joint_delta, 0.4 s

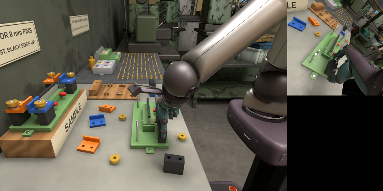R joints -58 28 -39 110 -20 62 122, 428 59 65, 1 0 -100, -1 -100 0, 64, tips 15 8 125, 24 86 126, 6 86 125, -10 40 65, -21 39 59. Torso joints 625. Base. Camera 502 531 408, -3 -90 -44, -100 2 1

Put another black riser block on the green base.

R495483495493494521495499t500501500i500500500m500500500r500500500l500500500 B500500500
